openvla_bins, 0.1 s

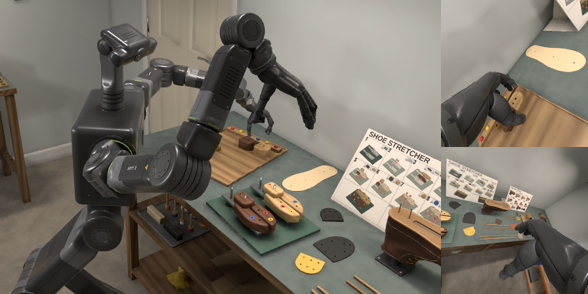R 135 -62 1069, -6 88 47, 100 2 7, 96, tips 15 -12 123, 21 106 124, 4 106 125, -13 107 122, -28 104 102. L 158 -64 1993, -6 88 47, -95 9 -29, 65, tips 14 -7 124, 24 -86 126, 7 -87 125, -10 -41 66, -21 -39 59. Base. Camera 1022, 6 -88 -47

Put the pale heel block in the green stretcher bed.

128 128 128 128 128 128 255 128 128 128 128 128 128 128 128 128 128 128 128 128 128 128 130 127 143 130 106 117 172 128 128 128 128 128 128 128 128 128 128 128 128 128 128 128 128 128 128
